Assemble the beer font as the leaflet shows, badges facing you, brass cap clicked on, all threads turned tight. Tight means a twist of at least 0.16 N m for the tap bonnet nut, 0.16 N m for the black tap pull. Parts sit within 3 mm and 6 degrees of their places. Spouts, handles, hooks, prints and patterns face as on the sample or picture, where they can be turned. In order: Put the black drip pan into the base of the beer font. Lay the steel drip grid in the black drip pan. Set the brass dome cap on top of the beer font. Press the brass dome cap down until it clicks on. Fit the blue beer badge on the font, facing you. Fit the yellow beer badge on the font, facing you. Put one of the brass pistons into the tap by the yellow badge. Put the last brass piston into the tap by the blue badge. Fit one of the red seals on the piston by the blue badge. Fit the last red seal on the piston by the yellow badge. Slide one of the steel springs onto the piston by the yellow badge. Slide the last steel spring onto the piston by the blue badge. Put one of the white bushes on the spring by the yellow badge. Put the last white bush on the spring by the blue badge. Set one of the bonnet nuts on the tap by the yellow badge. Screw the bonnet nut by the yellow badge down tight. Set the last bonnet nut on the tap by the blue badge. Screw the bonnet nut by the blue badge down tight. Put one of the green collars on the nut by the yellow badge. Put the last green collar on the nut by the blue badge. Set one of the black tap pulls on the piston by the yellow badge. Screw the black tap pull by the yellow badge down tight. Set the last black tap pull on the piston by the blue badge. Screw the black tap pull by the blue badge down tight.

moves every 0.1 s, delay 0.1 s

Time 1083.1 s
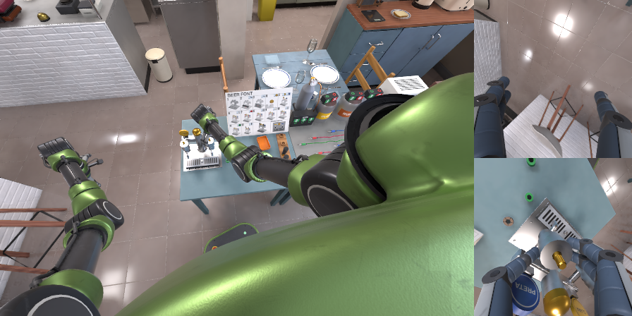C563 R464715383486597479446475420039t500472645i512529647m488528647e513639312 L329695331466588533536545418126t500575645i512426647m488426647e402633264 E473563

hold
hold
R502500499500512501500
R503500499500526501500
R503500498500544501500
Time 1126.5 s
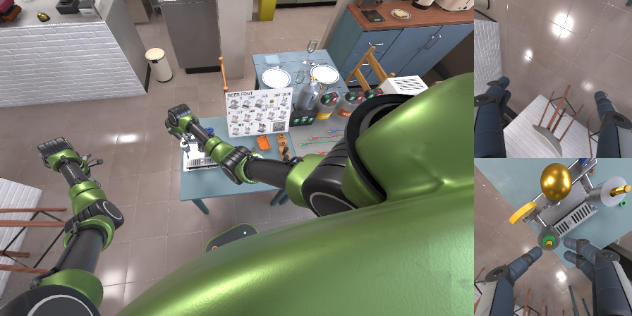C563 R435701376505600498587495451032t500475645i512524646m488524646e507639307 L329695331466588533536545418126t500575645i512426647m488426647e403633264 E473563

R554516481499509500500
R557527479500507500500
R556532480500506500500
R554536481500505500500
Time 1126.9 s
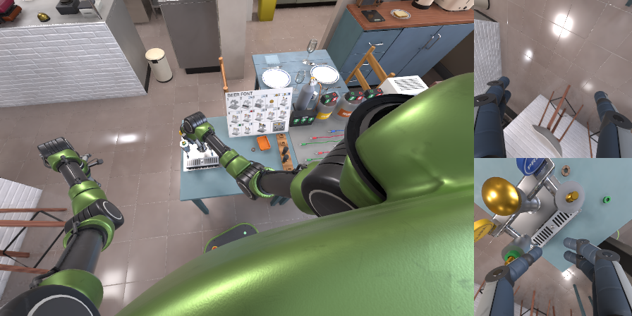C563 R451708370504600497583495445032t500475645i512524646m488524646e520649296 L329695331466588533536545418126t500575645i512426647m488426647e402633264 E473563

R553537483500505500500
R553539483500505499500
R553539484500504499500
R553539485500504500500
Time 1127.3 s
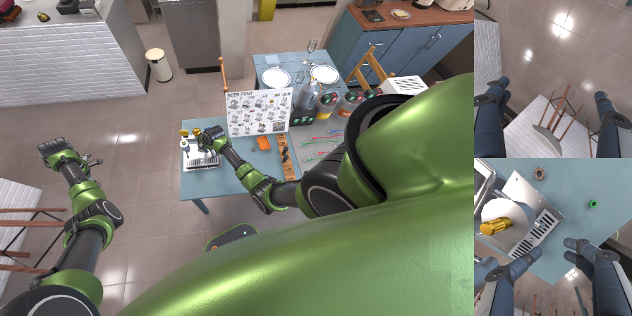C563 R472723363504600497579495439032t500475645i512524646m488524646e532654286 L329695331466588533536545418126t500575645i512426647m488426647e402633265 E473563

R553539485500504500500
R554540486500504500500
R553539487500504500500
R552538489500505500500
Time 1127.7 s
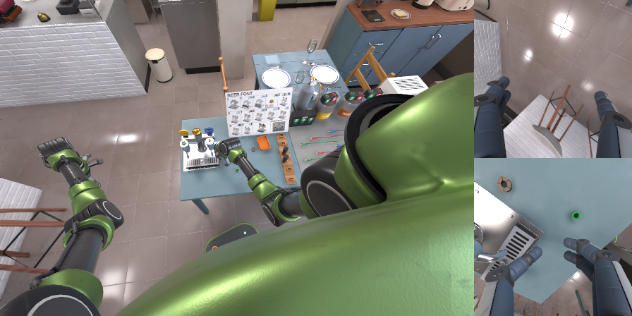C563 R488736359504600496577495436032t500475645i512524646m488524646e540656277 L329695331466588533536545418126t500575645i512426647m488426647e402633265 E473563

R547534490500505499500
R536527492500505499500
R524518495500504500500
R512510497501503500500
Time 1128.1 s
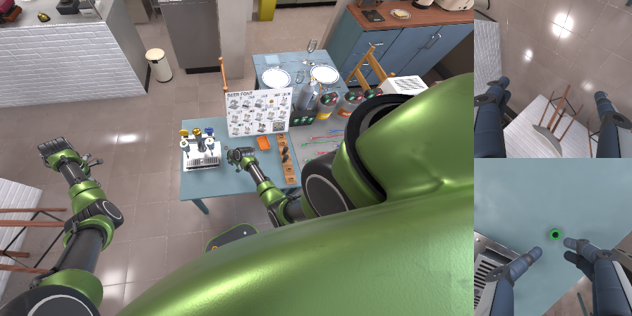C563 R502746356503600496573495431032t500475645i512524646m488524646e543657272 L329695331466588533536545418126t500575645i512426647m488426647e402633265 E473563

hold
hold
hold
hold
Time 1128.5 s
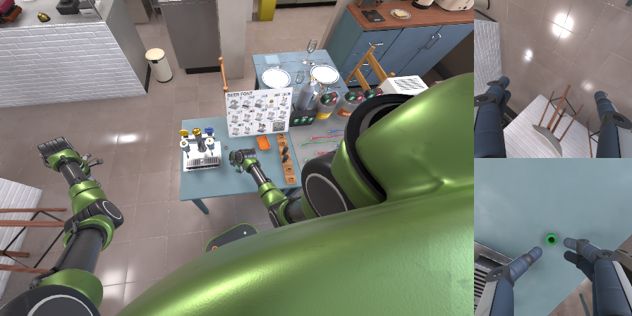C563 R502747356504600497572495431032t500475645i512524646m488524646e543657272 L329695331466588533536545418126t500575645i512426647m488426647e402633265 E473563

hold
R500499500
R499500500
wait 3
R501504500
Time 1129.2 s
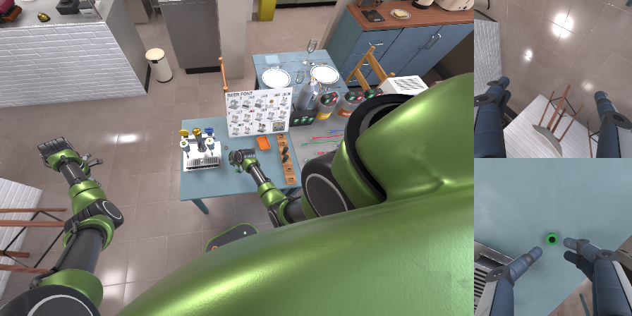C563 R502747356504600497572495431032t500475645i512524646m488524646e543657272 L329695331466588533536545418126t500575645i512426647m488426647e402633265 E473563

R501510500
R501518501
R501521501
R501521500
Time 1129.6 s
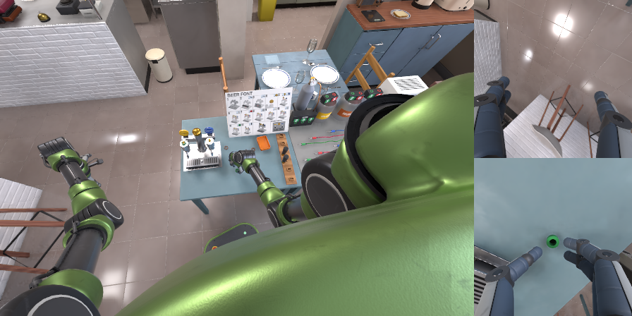C563 R502753356504600496572495431032t500475645i512524646m488524646e542657275 L329695331466588533536545418126t500575645i512426647m488426647e402633265 E473563

R501517499
R501510499
hold
hold
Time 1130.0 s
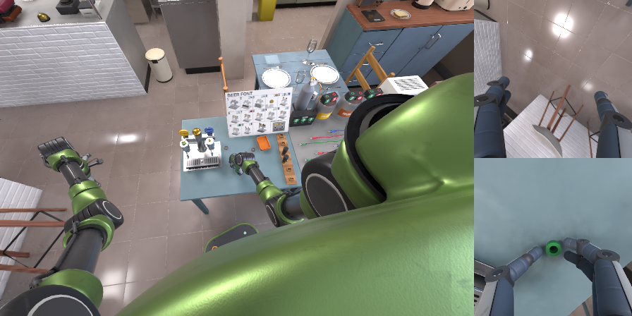C563 R502757356504600496572495431032t500475645i512524646m488524646e541656277 L329695331466588533536545418126t500575645i512426647m488426647e402633265 E473563

hold
R501500500t500505500i500495500m500495500
hold
hold
Rt500504500i500495500m500495500
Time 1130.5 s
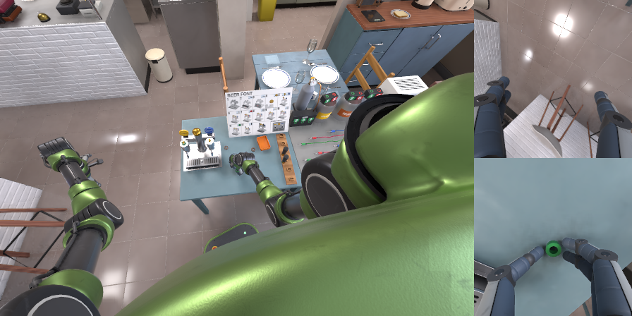C563 R502757356504600497572495431024t500479645i512521646m488520646e541656277 L329695331466588533536545418126t500575645i512426647m488426647e402633265 E473563

Rt500504500i500495500m500495500
Rt500504500i500495500m500495500
Rt500502500i500495500m500498500
Rt500501500i500499500
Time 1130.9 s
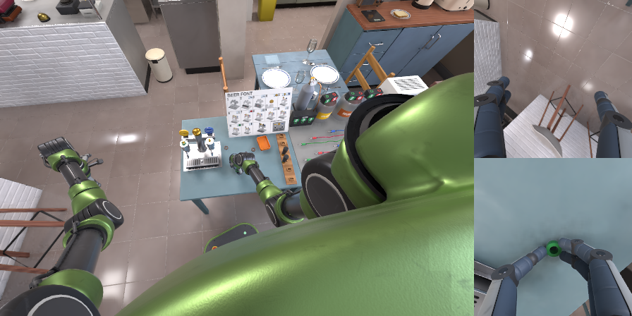C563 R502757356504600497572495431017t500482646i512516647m488516647e541656277 L329695331466588533536545418126t500575645i512426647m488426647e402633265 E473563

Rt500504499i500498499m500497499
Rt500507497i500496498m500495498
hold
Rt500506498i500495499
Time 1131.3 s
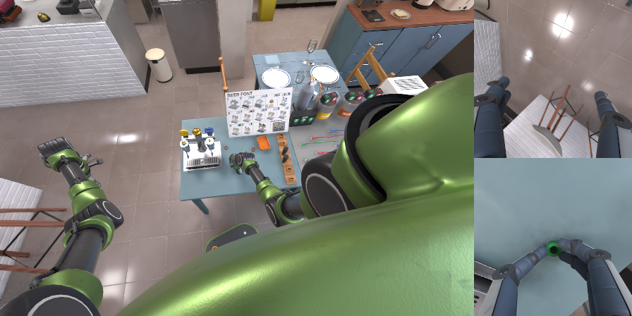C563 R502757356504600497572495431015t500483645i512516646m488515646e541656277 L329695331466588533536545418126t500575645i512426647m488426647e402633265 E473563

Rm500495499
Ri500494498
hold
Rt500506498m500495498
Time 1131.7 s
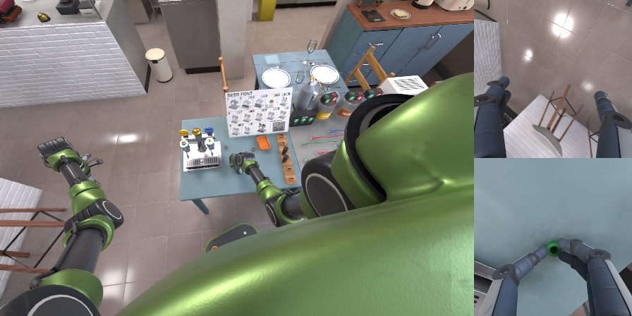C563 R502757356504600497572495431015t500483645i512515647m488515647e541656277 L329695331466588533536545418126t500575645i512426647m488426647e402633265 E473563

hold
hold
R501494500500499500500t500507498
R500488500
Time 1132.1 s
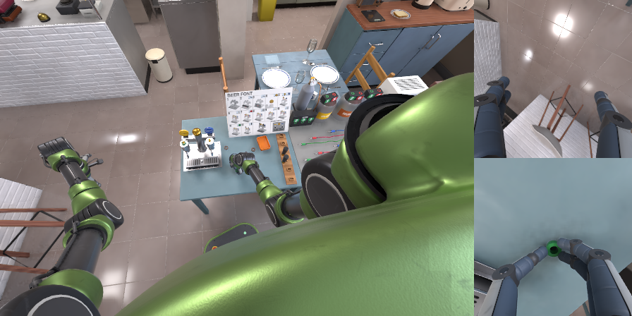C563 R502757356504600496572495431014t500483645i512515646m488515646e541657277 L329695331466588533536545418126t500575645i512426647m488426647e402633265 E473563

R495479503500498500500
R489472507500497500500i500494498
R482461512500497501500
R478452516500497500500
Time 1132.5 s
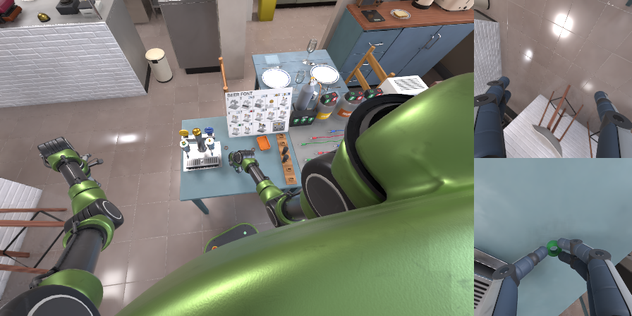C563 R500750358504600497574495433014t500484645i512515646m488515646e541657276 L329695331466588533536545418126t500575645i512426647m488426647e402633265 E473563

R475446518500497500500
R474445518499497500500
R474445519500497500500
R473445520500497500500
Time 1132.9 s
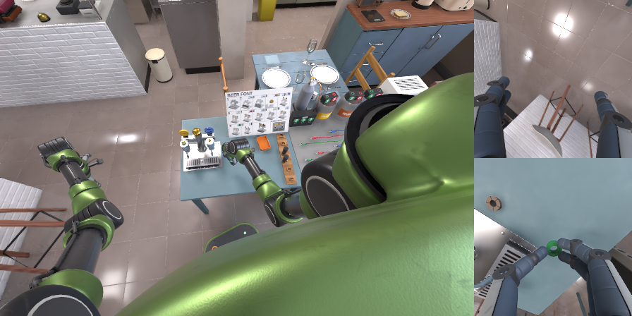C563 R490729366504600497576495436014t500484645i512515646m488515646e539656280 L329695331466588533536545418126t500575645i512426647m488426647e402633265 E473563

R472446520500497500500
R471447521
R468449522499497500500
R466452524500497500500i500497499
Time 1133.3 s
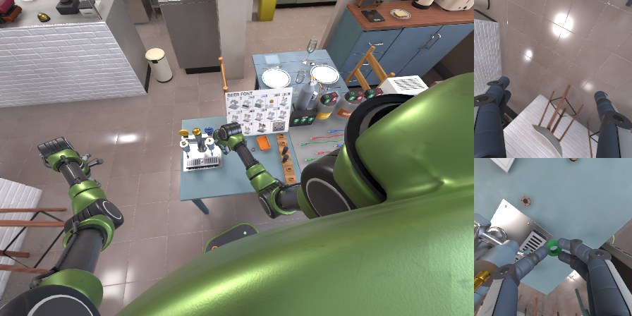C563 R479711373504600497578495438005t500489643i512511645m488511645e533654289 L329695331466588533536545418126t500575645i512426647m488426647e402633265 E473563

R462461524500496500500t500502500i500498500m500497500
R461473522500495501500t500498502i500501502m500501502
R467487517500495501500t500500502i500499502m500499502
R478498510500495500500t500501502i500498501m500498501
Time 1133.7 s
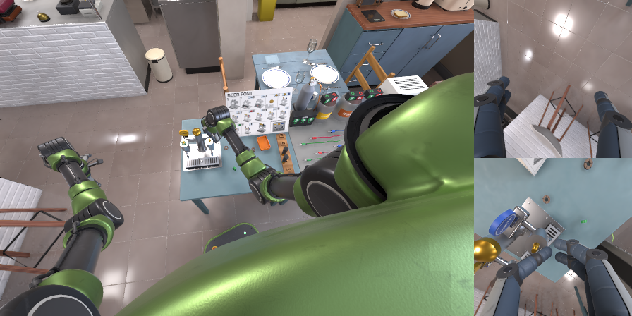C563 R468701381505600497581495442004t500489644i512510646m488511646e524649300 L329695331466588533536545418126t500575645i512426647m488426647e402633264 E473563

R490502504500497500500t500503501i500496500m500496500
Rt500504500i500495500m500495500
R500500499t500501500i500499500m500499500
Rt500504498i500497499m500497499
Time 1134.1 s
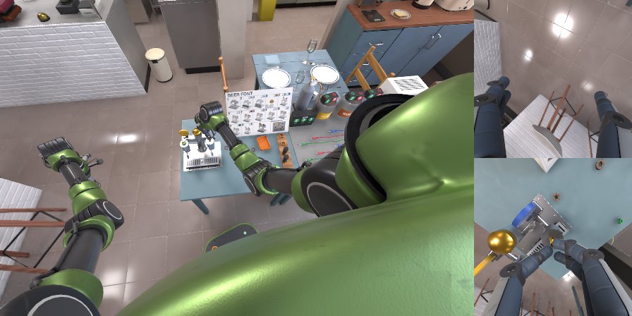C563 R463701383505600497583494445000t500492645i512506647m488507647e523648302 L329695331466588533536545418126t500575645i512426647m488426647e402633264 E473563

R501500499t500507497i500495498m500495498
R501499500t500509496i500494497m500494497
Rm500495498
R502499497t500500501i500499500m500499500
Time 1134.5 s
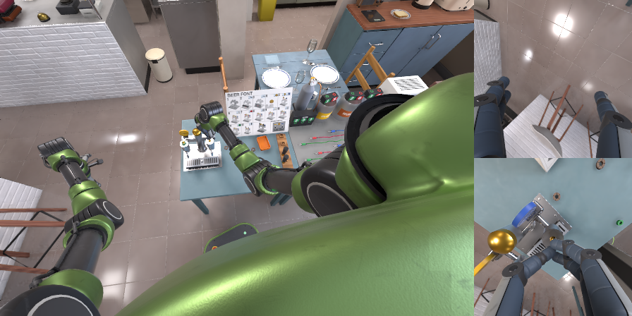C563 R463701383505600497583494445000t500496644i512504645m488504645e523648302 L329695331466588533536545418126t500575645i512426647m488426647e402633264 E473563

R502499491500499500500t500500501m500500501
R503503483500498500500m500499500
R503512475t500502499
R504519473500498500500i500498499m500498499
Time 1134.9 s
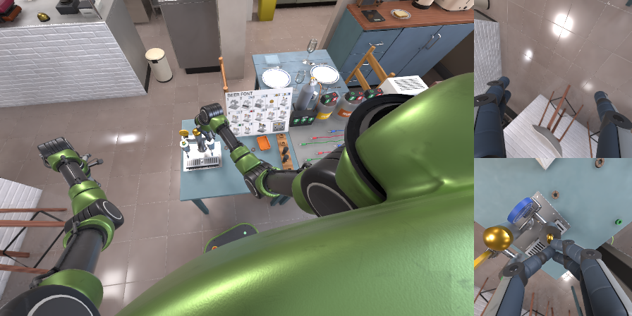C563 R464702378505600497584494446000t500495645i512505646m488505646e524649298 L329695331466588533536545418126t500575645i512426647m488426647e402633264 E473563

R504520479500498500500
R503515488
R502508495
hold
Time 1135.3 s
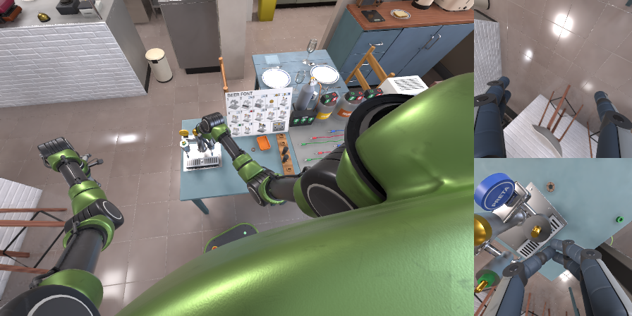C563 R464708373505600497585494448000t500496645i512505646m488505646e526651294 L329695331466588533536545418126t500575645i512426647m488426647e402633265 E473563

hold
hold
hold
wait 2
R502500500
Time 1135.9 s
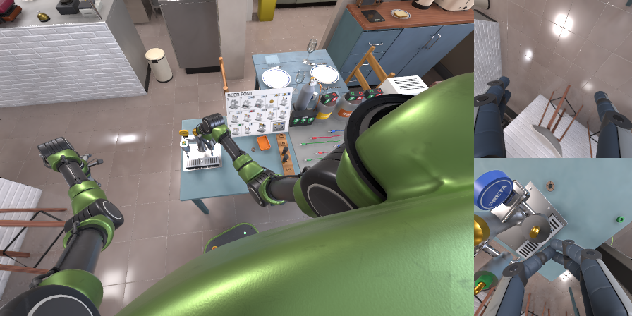C563 R464708373505600497585494448000t500496645i512505646m488505646e526651294 L329695331466588533536545418126t500575645i512426647m488426647e402633265 E473563

hold
hold
R501499499
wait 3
Rt500493503i500507503m500507503
Rt500473508i500527507m500527507
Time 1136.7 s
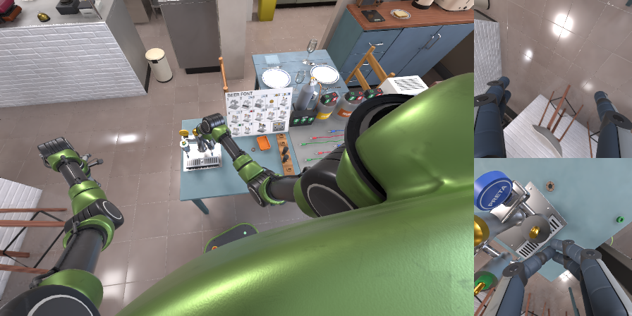C563 R465708373505600497585494448000t500495645i512506647m488506647e526651294 L329695331466588533536545418126t500575645i512426647m488426647e402633265 E473563

Rt500449506i500551505m500551505
Rt500448501i500556499m500556499
Rt500457495i500536497m500537497
Rt500473493i500525494m500524494
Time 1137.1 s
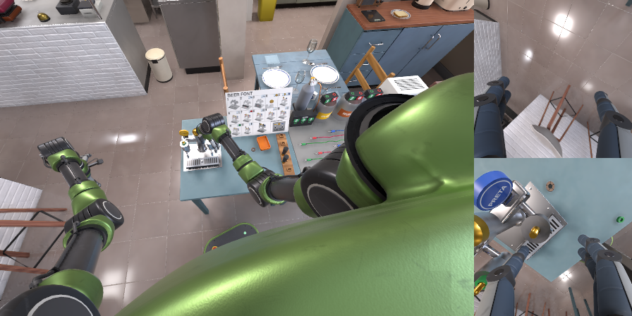C563 R465708373505600497585494448105t500439650i512561651m488561651e526651294 L329695331466588533536545418126t500575645i512426647m488426647e402633264 E473563

Rt500486495i500513496m500513496
Ri500509497m500508497
R502500499500499500500t500501499i500501498m500501498
R505503497500496500500t500511500i500490499m500490499
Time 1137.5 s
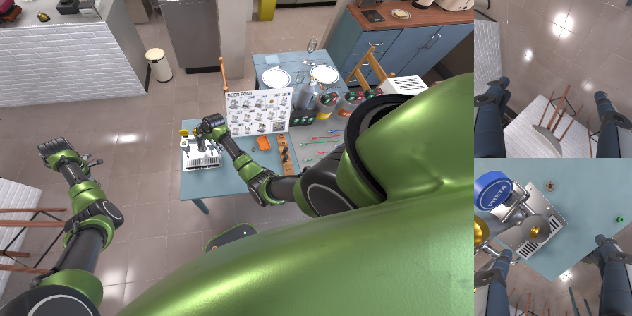C563 R465708373505600497585494448126t500427646i512571647m488571647e526651294 L329695331466588533536545418126t500575645i512426647m488426647e402633264 E473563

R510507493500492500500t500512500
R520517486500489501500t500511499i500489499m500490499
R530526479501488501500t500510500i500489500m500489500
R540534474501488500500t500511500i500488500m500489500
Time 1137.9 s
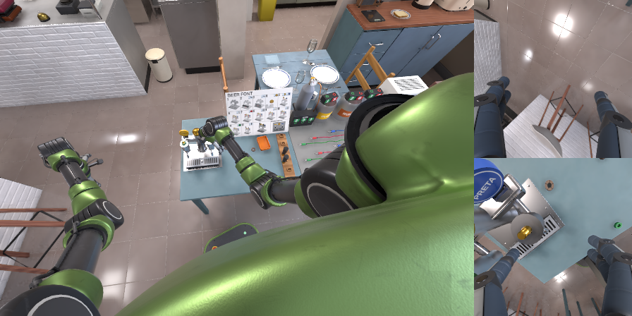C563 R472715368505600498591495460097t500442646i512556647m488557647e531653290 L329695331466588533536545418126t500575645i512426647m488426647e402633264 E473563

R544536470500489500500t500512500i500488500m500488500
R547536469500490500500t500511500i500488498m500489499
R547536468500492500500t500511494i500488493m500488494
R548535468500492500500t500512489i500487487m500488489
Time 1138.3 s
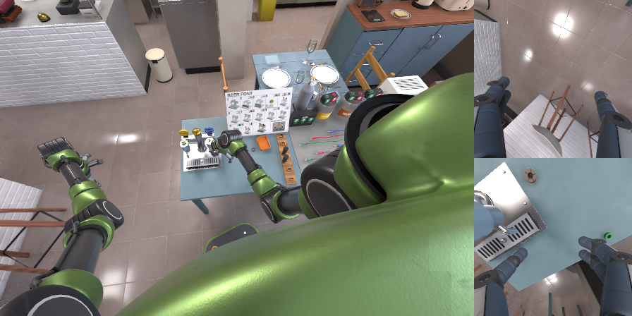C563 R485726358505600499595495470071t500455645i512542644m488544645e539656278 L329695331466588533536545418126t500575645i512426647m488426647e402633265 E473563

R548534468500492500500t500513485i500488487m500487486
R549533468500492500500t500512489i500489491m500489490
R550533468500492500500t500511494i500491496m500490494
R550532468500491500500t500503499i500499498m500499499
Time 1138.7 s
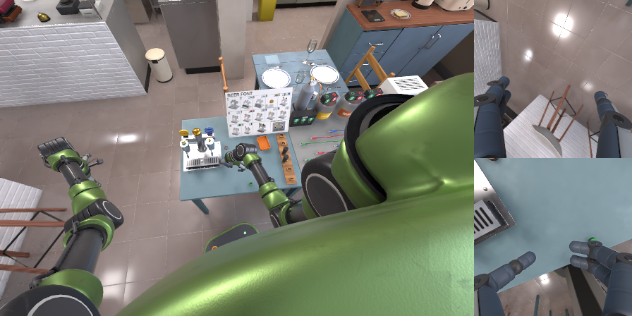C563 R502738347504600499598496479041t500470630i512528631m488529632e545657266 L329695331466588533536545418126t500575645i512426647m488426647e402633265 E473563

R550531468500490500500t500503499i500497499m500497499
R548528470500489500500t500506497i500495498m500495498
R544525472500488500500t500503499i500498500m500497499
R531518480500488500500t500504498i500498499m500497499
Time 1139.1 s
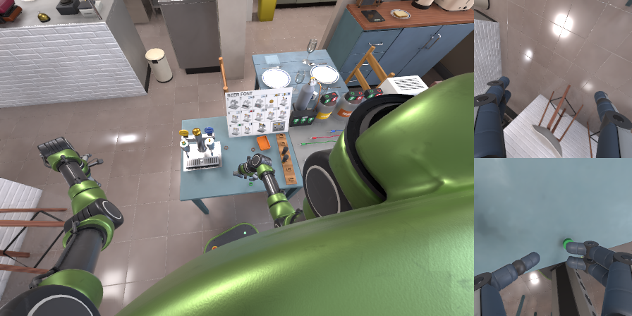C563 R520749335503600499600497494032t500475629i512524630m488524630e546656258 L329695332466588533536545418126t500575645i512426647m488426647e402633265 E473563

R519512488501489500500t500499501i500501501m500500501
R508506494500492499500
R504502498500496499500
hold
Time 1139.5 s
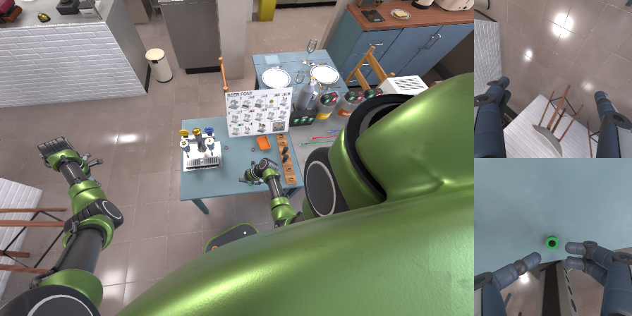C563 R523752333504600500600496502033t500475629i512525631m488525631e546656257 L329695332466588533536545418126t500575645i512426647m488426647e402633265 E473563

hold
hold
R500505499
R499510500
R499518500
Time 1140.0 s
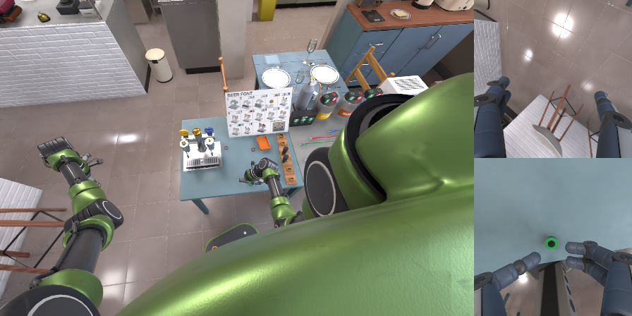C563 R523754333504600500600496502033t500475629i512525631m488525631e546657258 L329695332466588533536545418126t500575645i512426647m488426647e402633265 E473563

R500521501
R500520500
R501516500
R501510499
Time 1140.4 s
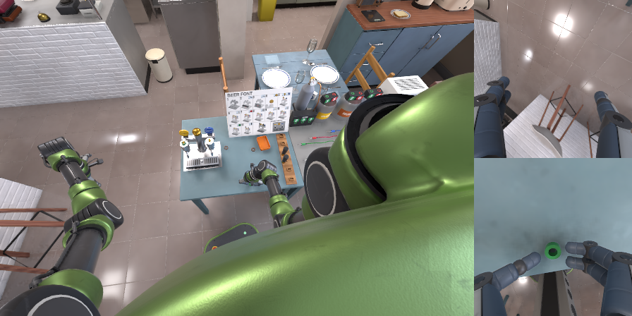C563 R523760333504600500600496502033t500475629i512525631m488525631e545657262 L329695332466588533536545418126t500575645i512426647m488426647e402633265 E473563

hold
hold
hold
R500500500t500505500i500495500m500495500
hold
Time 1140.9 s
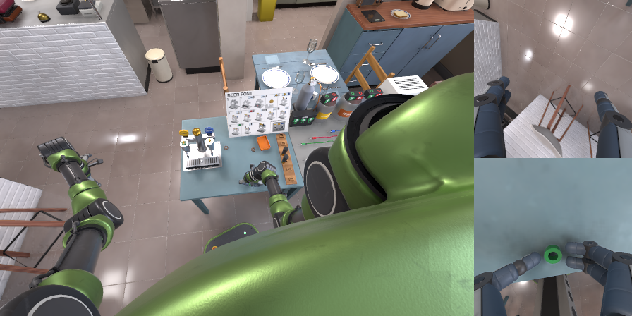C563 R523761333504600500600496502031t500475629i512524631m488524631e545657263 L329695332466588533536545418126t500575645i512426647m488426647e402633265 E473563

Ri500495500m500495500
Rt500505501i500495500m500495500
Ri500495500m500495500
Rt500505500i500495500m500495500
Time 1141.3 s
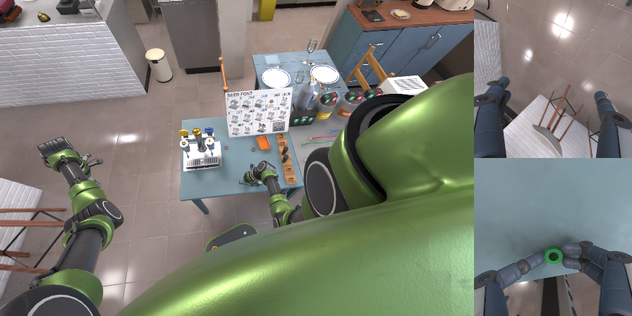C563 R523761334504600500600496502019t500482630i512518631m488518631e545657263 L329695332466588533536545418126t500575645i512426647m488426647e402633265 E473563

Rt500500499i500495500m500499500
Rt500502499i500499499m500499499
Rt500504498i500498498m500497498
hold
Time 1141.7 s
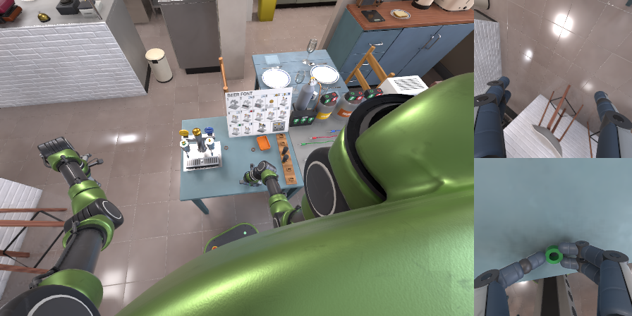C563 R523761334504600500600496502018t500482629i512516631m488517631e545657263 L329695332466588533536545418126t500575645i512426647m488426647e402633265 E473563

hold
hold
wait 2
R501495499500501500500
R499489500500502500500
